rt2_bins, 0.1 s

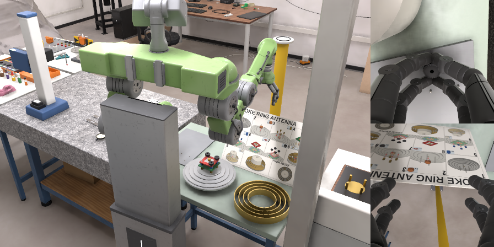R 590 -214 344, 0 0 -100, 0 100 0, 100, tips 18 -58 146, 18 58 147, -18 58 147, -18 -58 147. L 397 223 27, 0 0 -100, 37 93 0, 0, tips 19 4 147, 18 -8 147, -18 -5 147, -18 6 146. Base. Camera -971 -641 1139, 76 41 -50, 47 -88 -2

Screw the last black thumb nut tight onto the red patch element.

0 128 128 128 128 128 128 52 128 128 128 128 128 128 128 128 128 128 128 128 129 126 137 128 128 142 255 128 128 128 128 128 128 128 128 128 128 128 128 128 128 128
